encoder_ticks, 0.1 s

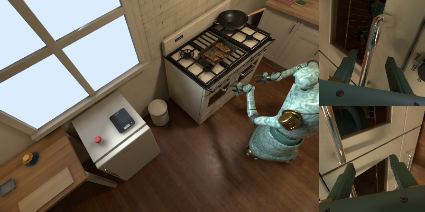R joints 3 70 -25 134 15 -62 -1, 477 -329 687, 76 0 -65, -65 -1 -76, 59. L joints 48 -5 -48 92 16 -90 -26, 627 -60 724, 74 -17 -65, 63 -16 76, 49. Torso joints 149. Base. Camera 430 1124 2218, 40 -34 -85, -78 -61 -13
2085,2846,1762,3578,2216,1344,2040,59,2597,1989,1503,3090,2226,1030,1749,49,149,0,0,2048

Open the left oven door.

2085,2846,1762,3578,2216,1345,2040,59,2637,1985,1488,2976,2206,1132,1744,43,150,0,0,2048
